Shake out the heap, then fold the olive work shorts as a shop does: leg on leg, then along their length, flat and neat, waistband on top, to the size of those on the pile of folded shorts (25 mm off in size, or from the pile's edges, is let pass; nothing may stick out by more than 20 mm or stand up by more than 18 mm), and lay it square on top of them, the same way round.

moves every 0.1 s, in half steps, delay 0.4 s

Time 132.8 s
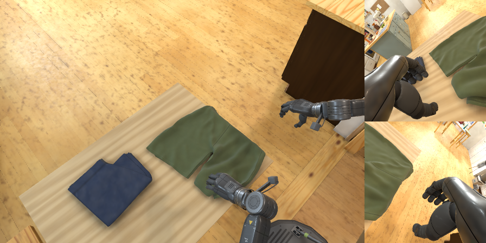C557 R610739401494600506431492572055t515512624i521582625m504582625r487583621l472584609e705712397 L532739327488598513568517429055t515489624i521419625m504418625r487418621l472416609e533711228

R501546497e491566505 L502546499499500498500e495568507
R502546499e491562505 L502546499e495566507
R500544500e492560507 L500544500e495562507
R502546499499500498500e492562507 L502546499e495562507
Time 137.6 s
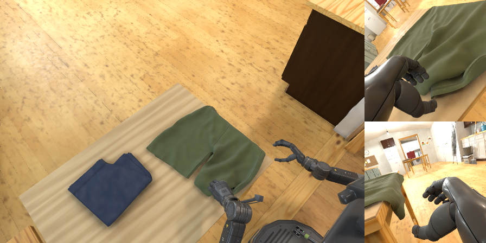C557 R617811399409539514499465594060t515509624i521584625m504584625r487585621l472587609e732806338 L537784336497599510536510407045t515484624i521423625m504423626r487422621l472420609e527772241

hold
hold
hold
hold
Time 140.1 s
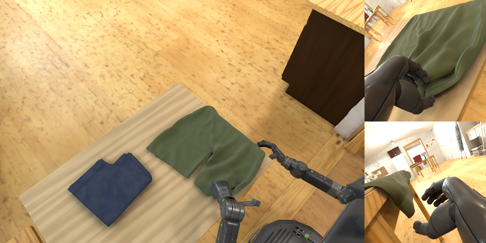C557 R596823406404526507498468595045t515517624i521577626m504577626r488578621l472580609e706820337 L539788338499600508514508401026t515474624i521433626m504433625r487432621l472430609e527773240

R495486499e505496518 L502520499
R500474500e515490531 L502524499
R501466502e519488537 L502526499
R500468500e517488534 L503522501
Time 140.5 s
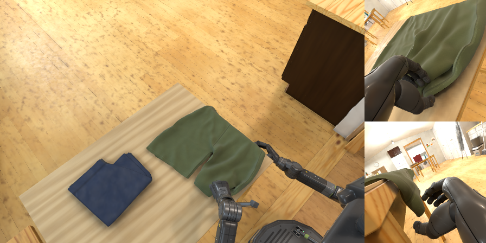C557 R590823406404526507498468595045t515517624i521577626m504577626r488578621l472580609e702821338 L539790338500600507511507401026t515474624i521433626m504433625r487432621l472430609e528774239

R502476499e512492525 L501514502
R502484499e506496515
Re503498505 L502506499498500501500m500499501
Li500499500
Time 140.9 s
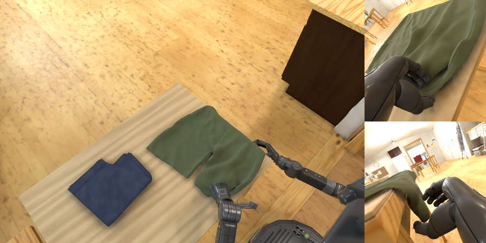C557 R589818406404526507499468595045t515517624i521577626m504577626r488578621l472580609e705819344 L539796338500600507511507401026t515474624i521433626m504433625r487432621l472430609e529776238

Lm500498502
hold
hold
Li500498500m499497502
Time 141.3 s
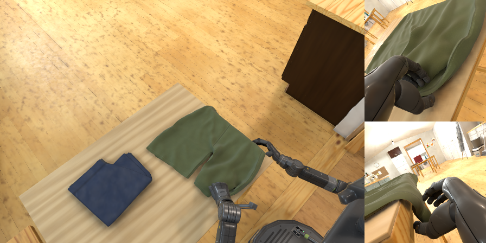C557 R590816406404526507498468595045t515517624i521577626m504577626r488578621l472580609e706818346 L539796338499600508511508401025t515474624i521434625m504434624r487432621l472430609e529776238

Rt500503500i500497500m500497500r500497500l500497500 Lt500498500i500502500m500501501r500502500l500503500
Rt500505500i500494500m500495500r500495500l500495500 Lt500496500i500504500m500504500r500504500l500505500
Rm500494500r500495500l500495500 Lt500496500r500504500l500505500
Rt500504500i500494500m500494500r500495500l500495500 Lt500496500i500505500m500504500r500505500l500505500
Rt500504500i500494500m500494500r500495500l500495500 Lt500496500i500505500m500504501r500505500l500506500
Ri500494500m500494500r500495500l500495500 Li500505500r500505500l501506500
Rt500504500i500494500m500494500r500495500l500495500 Lt500496500i500506500m500504501r500505500l501506500
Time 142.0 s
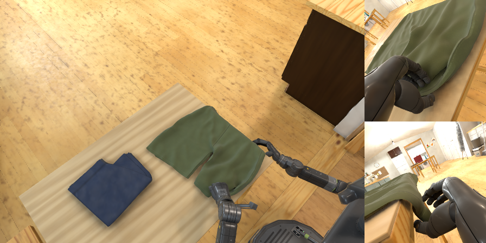C557 R590816406404526507498468595037t515521624i521572626m504573626r488574621l472576609e706818346 L539796338499600508511508401019t515471624i521436625m504436625r487435621l472434609e529776238

Rt500504500i500494500m500494500r500495500l500495500 Lt500496500i500506500m500505500r500505500l500506500
Rt500504500i500494500m500494500r500495500l500495500 Lt500496500i500506499m500505500r500505500l500505500
Rt499505500i500493500m500494500r500495500l500495500 Lt500496500i500507499m500505500r500505500l500505500
Rt499505500i500493500m500494500r500495500l501495500 Lt500495500i500507499m500504500r500505500l500506500
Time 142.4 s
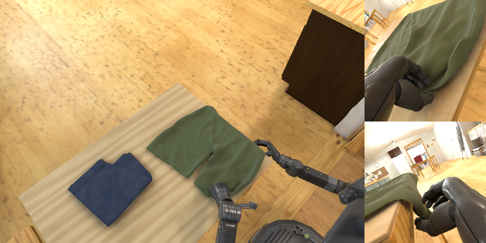C557 R590816406404526507498468595026t515524624i521565626m504565626r488568621l472569609e706818346 L539796338499600508511508401011t515467624i521440626m504440625r487441621l473441609e529776238

Rt500505500i500493500m500494500r500495500l501495500 Lt499495500m500499501r500505500
Rt500505500i500493499m500494499r500495500l500495500 Lt499494500i500506499r500505500
Rt500505500i500492499m500494500r500495500l500495500 Lt500492499i500506498m500498500r500505500
Rt500505500i500493499m500494500r500495500l500495500 Lt500489497i499506498m500502500
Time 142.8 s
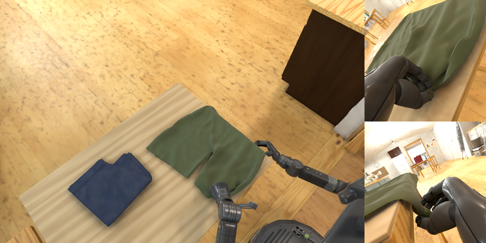C557 R590816406404526507498468595013t515530625i521558626m504558626r488562622l472563609e706818346 L539796338499600508511508401003t516464625i521446626m504445625r487447622l472448610e529776238

Rt500506500m500495500r500495500l500495500 Lt503472488i498515494m500508497
Rt500507499m500496499r500495500l500495500 Lt505459477i497523489m500512495
Rt500505499m500498499r500494500l500494500 L501508497t507456473i496526487m501512495
Rt502522492i499489495m501494496r500494500
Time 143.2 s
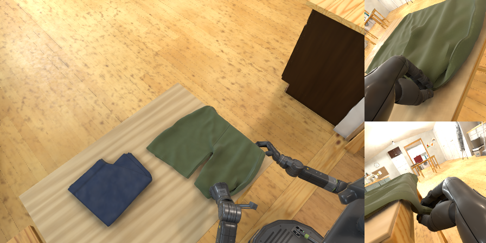C557 R589816406404526507498468595002t515534625i521551626m504551626r488555622l472557609e706818346 L539796338499600508511508401001t515461626i522448626m504444625r487452622l472451609e529776238

Rt505537482i497480490m501489494r500496500 Lt507458474
Rt507546473i496475486m501486492 Li496527486m500510495
Ri496476487
hold
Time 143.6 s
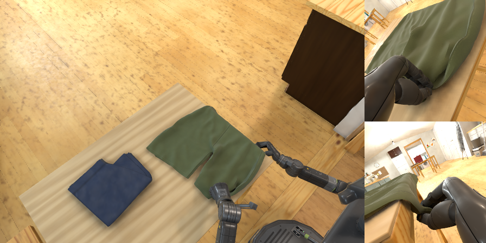C557 R590816406404526507498468595000t514534625i521549625m504549626r487549622l472550609e706818346 L539796338499600508511508401000t515458624i522448626m505448624r487453622l472451609e529776238

hold
hold
hold
hold
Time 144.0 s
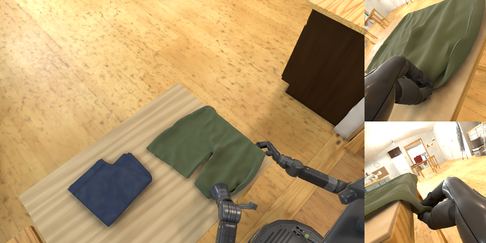C557 R590816406404526507498468595000t514537624i521549625m505548625r487547622l472549609e706818346 L539796338499600508511508401000t515457624i522448626m504449624r487453622l472451609e529776238

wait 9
R505498504502498496500 L502506499500498500500
R510496510503496494500 L502502499500496500500
R516490516505494488500 L502498499500492500500
R520486519505494485500 L503492498500490500500
R522482518509492483500e544448581 L504486495500490500500
R521480516507492484500 L504480495501490502500t507458474
R517476513506492483500 L504478495503490501500
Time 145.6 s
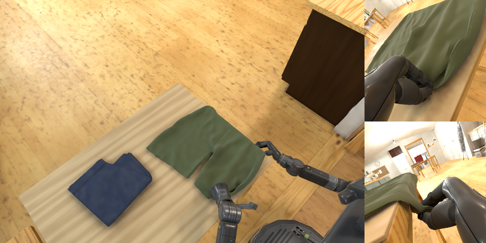C557 R591816407404529506496467594000t514537624i521549625m505548625r487547622l472549609e710815352 L539796338499600508513508401000t515457624i522448626m504449624r487453622l472451609e529776238

R514476513506492483500 L504476495503490501500
R511472512508492482500 L504472495503488501500
R510468510508492482500 L506468494503484501500
R508460509509492479500 L509464495503482501500
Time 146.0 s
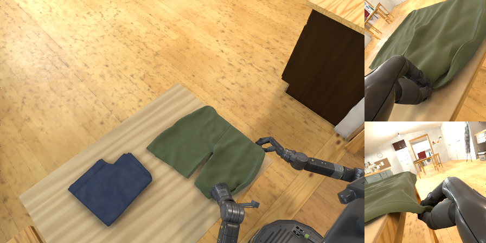C557 R595812411409541502486463592000t514537624i521549625m505548625r487547622l472549609e718804367 L539793337498600508521509403000t515456624i522448626m504449624r487453622l472451609e529776238

R508454509509492479500 L510460494503482501500
R505450509509492479500 L509456495504482502500
R504448507507490480500 L509454492503480501500
R501450506507490480500 L508454493503480501500
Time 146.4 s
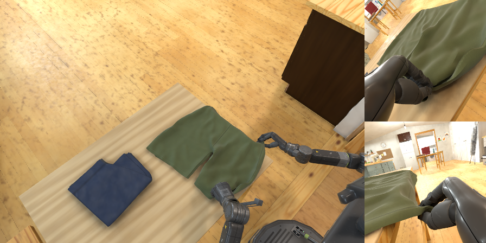C557 R597807413415553500476461589000t514537624i521549625m505548625r487547622l472549609e722791381 L540787337497599510531511405000t515456624i522448626m504449624r487453622l472451609e528774240

R501452506508492482500 L507454496503482501500
R498456504508492482500 L504456500503484501500
R497458502508492482500 L503456501501486502500
R495460503508492482500 L501456502501488502500
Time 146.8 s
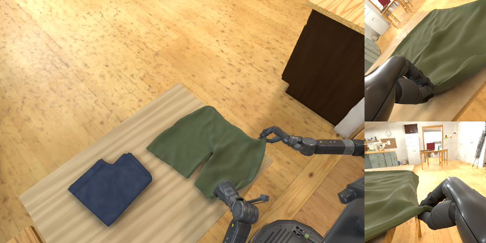C557 R598798415422563499466460585000t514537624i521549625m505548625r487547622l472549609e722776391 L542779336495599512542513410000t515456624i522448626m504449624r487453622l472451609e527772245

R493462504508492482500 L501454502501488502500e489470534
R490462506508492482500 L501452502501488502500e488458528
R490462506508492482500 L500452504501488502500e487448521
R488462507506492483500 L500452504501488502500e488442519
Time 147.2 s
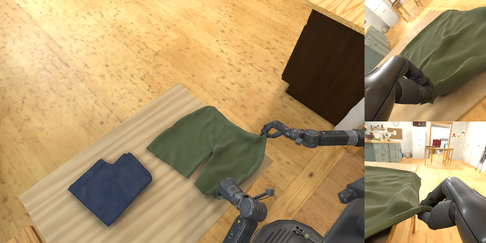C557 R598790416431573498457461581000t514537624i521549625m505548625r487547622l472549609e720767396 L542770336492599512551515415000t515456624i522448626m504449624r487453622l472451609e525768252

R488466507506492483500 L499454503500488500500e488442516
R486466508506492483500 L498456504502488499500e492444514
R486466508509492483500 L497456506503488501500e494446513
R486466508509492483500 L497458506501488502500e495444512
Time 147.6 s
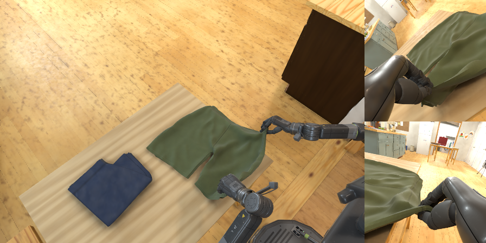C557 R596784417441581499447463576000t514537624i521549625m505548625r487547622l472549609e716762400 L542761337490599513558516420000t515456624i522448626m504449624r487453622l472451609e523758257

R486470508508492482500 L496460505501488502500e499444510
R485470511506492483500 L496464505501488502500e499448507
R484472509507494484500e462480515 L494466506501488502500e500452504
R483474510506494487500 L492468507500490500500e501454502
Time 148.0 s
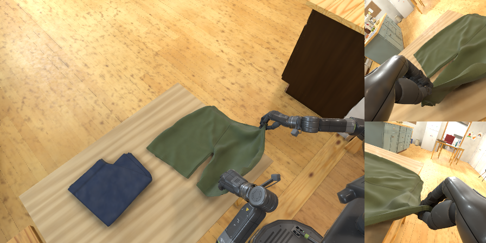C557 R593777420453588501438466570000t514537624i521549625m505548625r487547622l472549609e709760404 L542752339489599512565517426000t515456624i522448626m504449624r487453622l472451609e521747260

R484474512505496488500 L488470507499492498500e502454496
R484476512503496489500 L484470509499494498500e503458498
R482476513506496490500 L482470513502494499500e504462500
R480478514506494490500 L478472515500494500500e505470504
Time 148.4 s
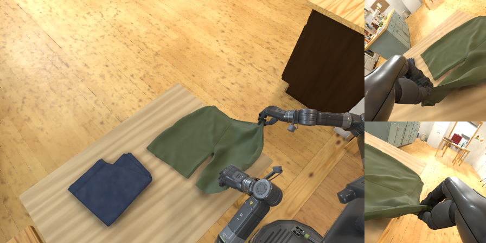C557 R591772422462593503431470566000t514537624i521549625m505548625r487547622l472549609e702756407 L540746340487598512570517431000t515456624i522448626m504449624r487453622l472451609e521736261

R477476516506494490500 L475474517500492500500
R477476516504496491500 L473474518499492498500
R477480516505496488500 L472478520499494498500
R475480517505496488500 L468476521500494500500
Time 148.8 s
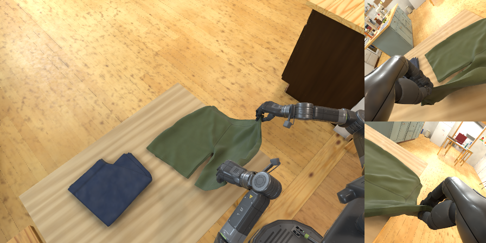C557 R587768425469595504427474563000t514538624i521549625m505548625r487547622l472549609e694753409 L537740343488599511574516434000t515456624i522448626m504449624r487453622l472451609e522729261

R473480518506496490500 L466478522500494500500
R473482518506496490500 L465480523500494500500
R473482518506496490500 L465482523500494500500
R477486516504496491500 L471486519500494500500
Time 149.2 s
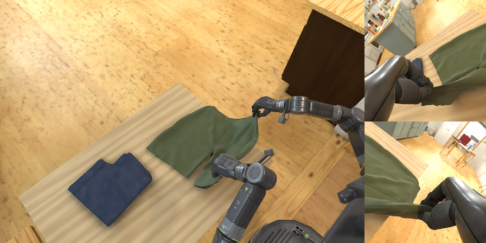C557 R582764428477597506423478560000t514538624i521549625m505548625r487547622l472549609e686750410 L531736347488599509577515438000t515456624i522448626m504449624r487453622l472451609e523726264

R484490512 L479490512
R493494504501498497500 L490492506
R500496500 L498494501501498502500
hold
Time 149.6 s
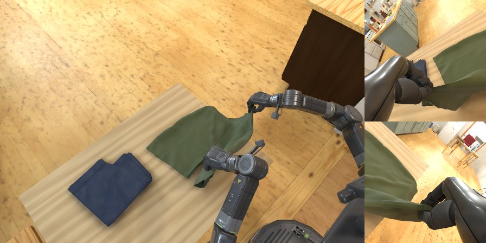C557 R577761433484598509420482557000t514538624i521549625m505548625r487547622l472549609e677747410 L524732352488599508579514441000t515456624i522448626m504449624r487453622l472451609e524725268

L501498497
hold
hold
hold
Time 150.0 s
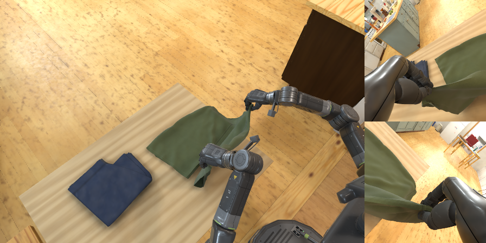C557 R575761434486599509419483556000t514538624i521549625m505548625r487547622l472549609e676746410 L522731353488599508580514442000t515456624i522448626m504449624r487453622l472451609e524724269

hold
hold
hold
hold
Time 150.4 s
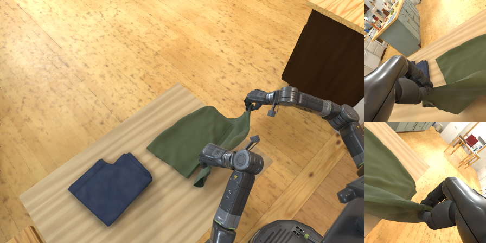C557 R575761434486599509419483556000t514538624i521549625m505548625r487547622l472549609e676746410 L522731353488599508580514442000t515456624i522448626m504449624r487453622l472451609e524724269

hold
hold
hold
hold
hold
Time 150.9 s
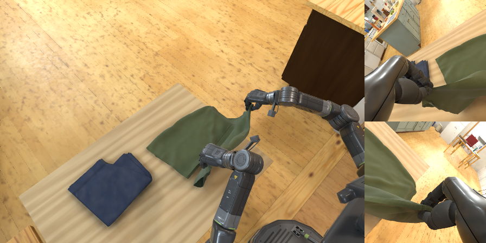C557 R575761434486599509419483556000t514538624i521549625m505548625r487547622l472549609e676746410 L522731353488599508580514442000t515456624i522448626m504449624r487453622l472451609e524724269

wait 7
R495494503 L491492505
R488492507 L482488513
R484490512499502498500 L471484521
R483490514 L464484525
R479490516 L460484527
R479492516499500498500 L462486526
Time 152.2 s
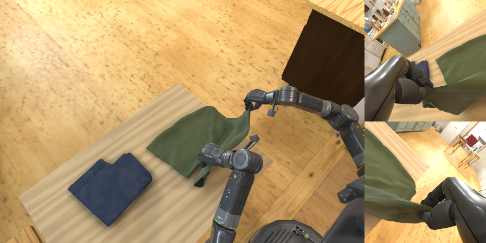C557 R574760435486599509419483556000t514538624i521549625m505548625r487547622l472549609e674746409 L520730355488599508580514442000t515456624i522448626m504449624r487453622l472451609e525724270

R481492515 L462488526e509488520
R481494515501502497500 L464490525
R480494514501502497500 L465494527
R480496514499502498500 L466496526
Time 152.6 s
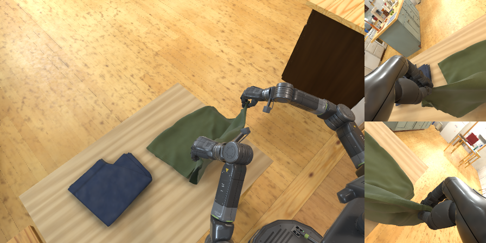C557 R570759438487599508419485557000t514538624i521549625m505548625r487547622l472549609e669744409 L512728361488599508580514442000t515456624i522448626m504449624r487453622l472451609e526722274

R482498513 L464500525
R483500514499502498500 L465500524
R482500513 L465504524
R482500513499502498500 L467506523
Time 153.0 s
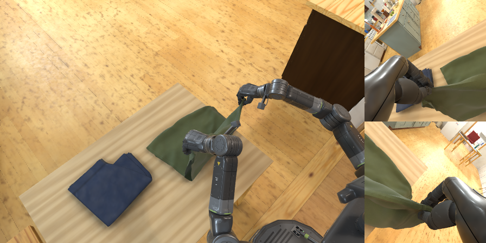C557 R566759442489599507419487558000t514538624i521549625m505548625r487547622l472549609e663743408 L504727366488599508580514442000t515456624i522448626m504449624r487453622l472451609e528721279

R482502513 L467508523
R484504512499500498500 L469510522
R487504510 L476510518
R490502506 L482506513
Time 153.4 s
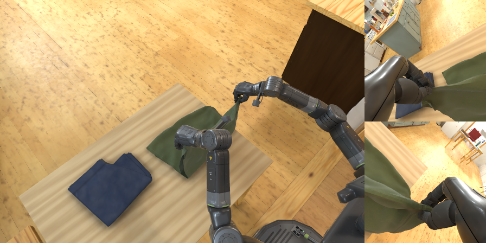C557 R561760445491599506420489559000t514538624i521549625m505548625r487547622l472549609e657741406 L496729373488599508580514442000t515456624i522448626m504449624r487453622l472451609e530721284

R497498502500502500500 L492502507
hold
L501498497
R501498497
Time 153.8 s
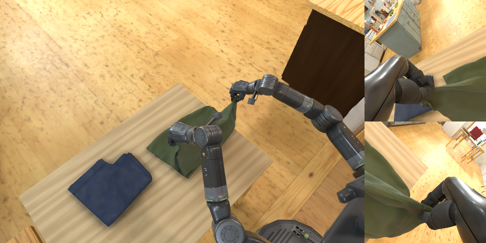C557 R559761447491599506420490559000t514538624i521549625m505548625r487547622l472549609e653741404 L491731376488599508580514442000t515456624i522448626m504449624r487453622l472451609e532721288

hold
hold
hold
R502496496 L502494496
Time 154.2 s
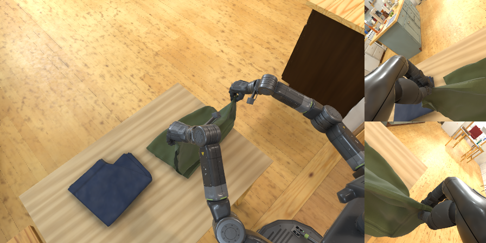C557 R559761447491599506420490559000t514538624i521549625m505548625r487547622l472549609e652740404 L491731377488599508580514442000t515456624i522448626m504449624r487453622l472451609e533721289

hold
hold
hold
hold
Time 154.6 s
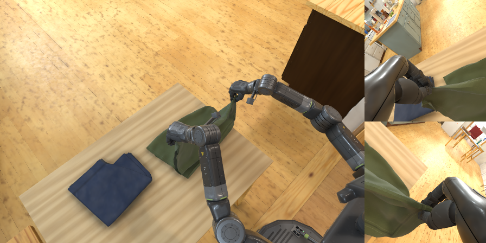C557 R559761447491599506420490559000t514538624i521549625m505548625r487547622l472549609e652740404 L491731377488599508580514442000t515456624i522448626m504449624r487453622l472451609e533721289

R502496496 L502498496
R504496495 L506498494 B502500500
R508496493 L508496491 B504500500
R508498491 L508498491 B505500500
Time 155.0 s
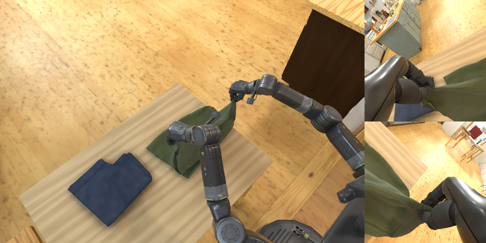C557 R559761447491599506420490559000t514538624i521549625m505548625r487547622l472549609e652740404 L491730377488599508580514442000t515456624i522448626m504449624r487453622l472451609e533721289

R509500488 L510500490 B507500500
R514496485 L514496485 B509500500
R516496484e518498508 L516494484 B510500500
R517498481 L517498481e492500482 B511500500
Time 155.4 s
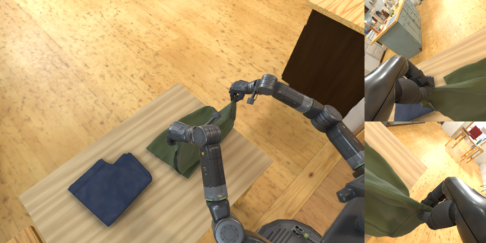C557 R559761447492599506420490559000t514538624i521549625m505548625r487547622l472549609e653741406 L491730376488599508580514442000t515456624i522448626m504449624r487453622l472451609e531721288

R520496479 L520498479 B513500500
R521496476 L521494476 B514500500
R522500478 L521498476 B515500500
R523498475 L523498475 B515500500
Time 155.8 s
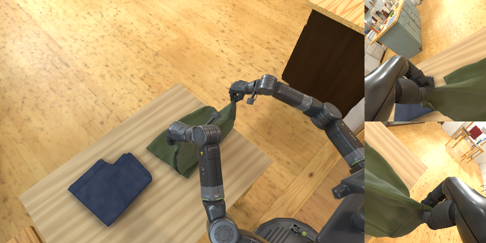C557 R559761447491599506420490559000t514538624i521549625m505548625r487547622l472549609e654741410 L491731377488599508580514442000t515456624i522448626m504449624r487453622l472451609e526722288

R525496474 L525498474 B516500500
R525496474 L525498474 B517500500
R525496474 L524496473 B517500500
R526498473 L524498473 B517500500
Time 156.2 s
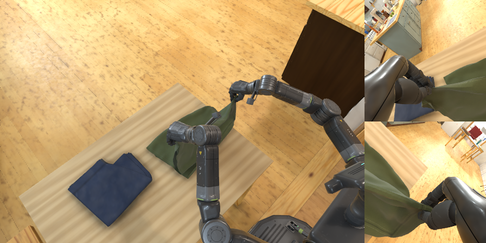C557 R559761447491599506420489559000t514538624i521549625m505548625r487547622l472549609e655743416 L491730376488599508580515442000t515456624i522448626m504449624r487453622l472451609e520723288

R525498472 L525498472 B517500500
R525496474 L526496473 B517500500
R525498474 L525496474 B517500500
R525498474 L525496474 B516500500
